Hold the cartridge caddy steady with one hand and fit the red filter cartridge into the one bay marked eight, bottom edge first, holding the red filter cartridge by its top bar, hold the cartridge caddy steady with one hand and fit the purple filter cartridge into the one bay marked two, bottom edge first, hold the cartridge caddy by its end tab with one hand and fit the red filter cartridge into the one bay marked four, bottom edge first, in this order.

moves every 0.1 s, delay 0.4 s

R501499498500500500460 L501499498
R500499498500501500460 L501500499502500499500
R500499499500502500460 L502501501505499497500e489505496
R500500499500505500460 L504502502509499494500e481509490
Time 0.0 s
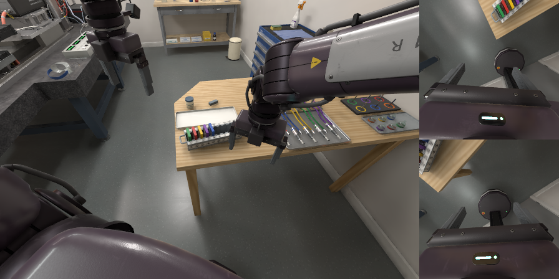C548 R528599325500600500591500458110e557494256 L446563353500600500590500457110e411495286

R500500498500508500470 L506503504512499491500e471518487
R500499498501512500500 L507504505514498489500e467523486
R501499499501515500500 L508504505515498489500e469524484
R501499499500518500500 L508503505515498489500e469530487
R501499498500521500500 L508503505515498489500e469537492
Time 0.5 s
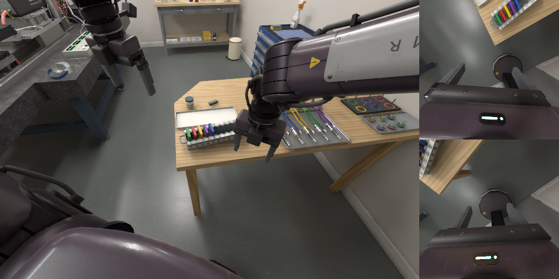C548 R528599324500600499587500451065e557495256 L447564355509599512591497458110e402500281

R501500498500523500500 L508503506515498489500e471540493
R501500499500525500500 L507503506515498489500
R500499499500528500500 L507502505515498489500
R500499498500531500500 L508502504515499490500
R501499498500532500500 L510504506515500490500
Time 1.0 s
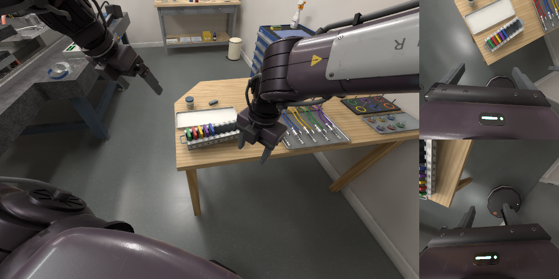C548 R528599325500600500563500423064e561496258 L451567359528587540591489460110e385519274

R502500498500534500500 L513509509514501491500
R501500499501535500500 L519517512509504496500e497515509
R501500499501536500500 L524527515501509504500
R500500500500535500500 L525531516496511509500
R500500500500533500500 L523528515495511511500
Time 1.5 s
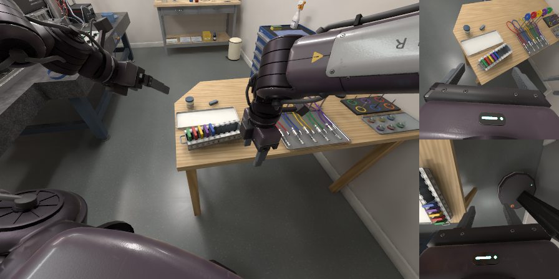C548 R528599325500600499509499400064e565500261 L457570364543566562589483457110e377534266

R501499498500531500500 L520525512495510511500
R501498497500531500500 L519525510494510510500e529556560
R500499497500532500500 L520526510494510510500e536544552
R500499498500532500500 L523525511494511511500e537523545
R500500498500531500500 L523527511494511512500e534504537
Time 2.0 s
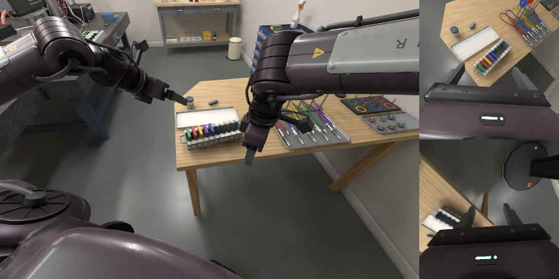C548 R528599324500600500446500416064e570504263 L469585372544575550580492441110e382552294

R501500498500531500500 L523527513494511512500e535491534
R501499498500532500500 L522528514494511512500e536486531
R500499498500531500500 L522528514494511512500e539484529
R500500498500529500500 L522529514493512512500e545486527
R500499499501526500500 L522529514493512512500e551487526
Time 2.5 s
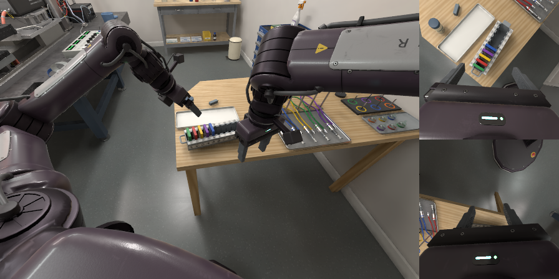C548 R528599324500600500407500462064e573508265 L481601380535588531567499426110e401561317

R501500499500523500500e500503503 L522529513494512512500e557486522
R501500498500520500500 L522529514494512513500e565485518
R500499497500518500500 L522529514494511512500e576486513
R500499497500514500500e496499501 L519526512495509510500e574492505
R500499498500510500500 L514524510496507508500e570502499
